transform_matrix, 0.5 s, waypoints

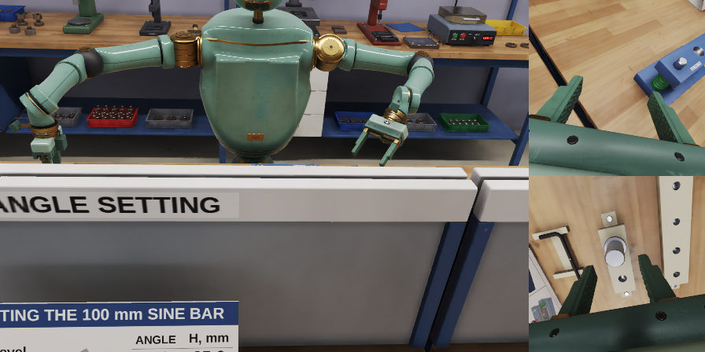R 487 -578 99, 0 -1 -100, -100 -1 0, 52. L 496 306 162, 57 -57 -59, -71 -70 0, 80. Base. Camera 1632 -78 806, -85 7 -53, 5 100 4
right matrix: 0.014 -1.000 -0.002 0.487 -1.000 -0.014 -0.013 -0.578 0.013 0.002 -1.000 0.099; gripper: 0.052
left matrix: 0.417 -0.710 0.567 0.496 -0.418 -0.704 -0.574 0.306 0.807 0.003 -0.590 0.162; gripper: 0.080
base: 0.000 0.000 0.000

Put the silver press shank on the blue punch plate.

right matrix: 0.005 -1.000 0.001 0.490 -1.000 -0.005 -0.005 -0.578 0.005 -0.001 -1.000 0.046
left matrix: 0.417 -0.710 0.567 0.496 -0.418 -0.704 -0.574 0.307 0.807 0.002 -0.590 0.162
